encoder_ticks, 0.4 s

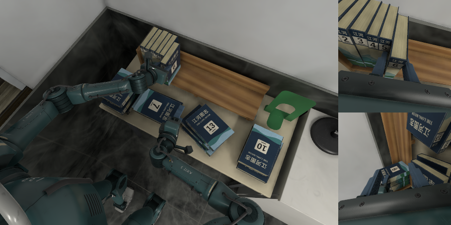R joints 72 40 -104 120 -7 -74 9, 519 -99 953, 92 13 -36, -36 -5 -93, 62. L joints 63 17 -72 75 11 -60 -113, 694 73 953, 85 0 -52, 0 -100 0, 34. Torso joints 417. Base. Camera 265 -249 1695, 30 24 -92, 49 -87 -7
2865,2500,866,3418,1965,1208,2152,62,2766,2241,1233,2896,2174,1360,757,34,417,0,0,2048

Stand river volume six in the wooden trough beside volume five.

2865,2500,866,3419,1965,1207,2151,62,2758,2252,1231,2936,2166,1331,768,41,417,0,0,2048
